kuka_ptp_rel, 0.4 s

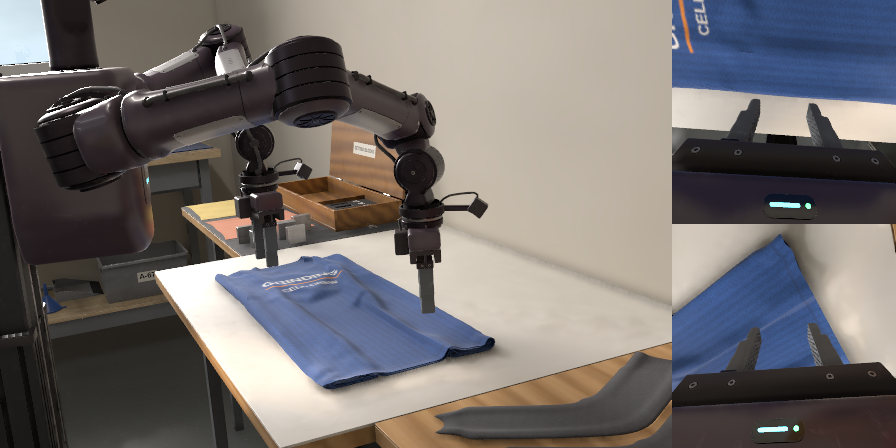R joints 104 26 -115 83 -73 14 -16, 546 -144 906, 0 -1 -100, -29 -96 1, 55. L joints 115 32 -109 133 -72 11 18, 327 93 947, 0 0 -100, 17 -99 0, 55. Torso joints 709. Base. Camera 173 -1256 1307, 20 95 -22, 97 -22 -8

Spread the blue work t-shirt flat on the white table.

L: PTP_REL {A1 -0.48, A2 -3.08, A3 0.58, A4 -2.44, A5 0.13, A6 0.48, A7 -1.86}
SET_base({forward -0.1, left -3.4, turn_left 2.78})
